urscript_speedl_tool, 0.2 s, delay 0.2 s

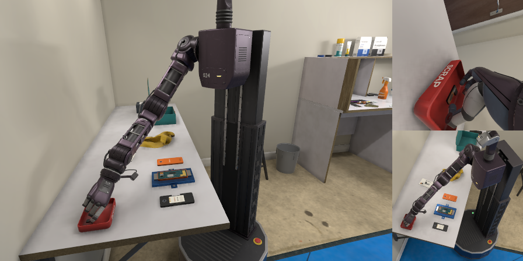R -329 482 549, -56 82 -11, 19 0 -98, 30, tips 13 10 91, 13 69 92, 6 36 62, -8 34 55, -18 33 50. Base. Camera 1257, 0 34 94, 100 1 0

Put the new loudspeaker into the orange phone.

speedl(in_tool([-0.033, -0.111, -0.079, 0.13, 0.06, -0.03]), a=5)
rq_move(159)
set_thumb([0.000, 0.000, 0.000])
set_index([0.000, 0.000, 0.000])
set_middle([0.000, 0.000, 0.000])
set_ring([0.000, 0.000, 0.000])
set_little([0.000, 0.000, 0.000])
set_base([0.000, 0.000, 0.00])
